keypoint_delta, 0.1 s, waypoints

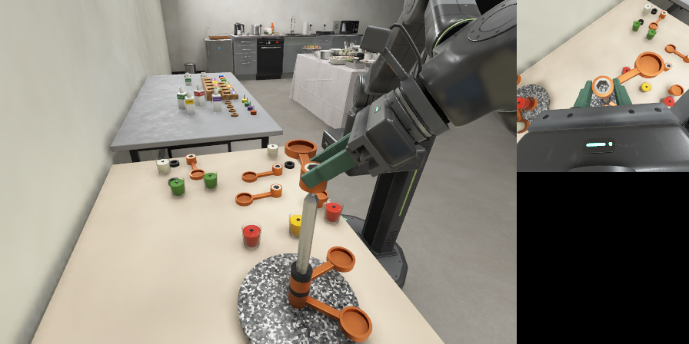R 81 182 311, -65 71 27, 39 0 92, 38. Camera 502, 0 51 86, 100 0 0

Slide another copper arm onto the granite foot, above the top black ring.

R500538498506500515496499491
